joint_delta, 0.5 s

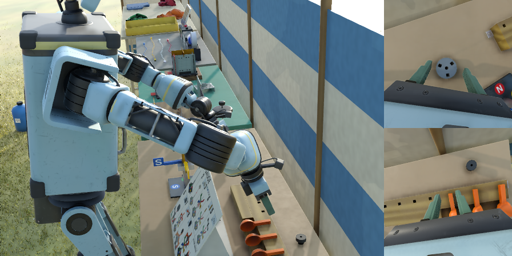R joints 75 42 -104 94 -135 57 79, 482 -248 803, 35 -6 -93, -14 -99 1, 36. L joints 62 40 -89 76 -104 31 -13, 516 205 768, 34 -40 -85, -75 -67 2, 76. Torso joints 515. Base. Camera -43 -1413 1644, 23 88 -41, 96 -28 -7

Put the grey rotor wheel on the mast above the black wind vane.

L469465504427539470432496
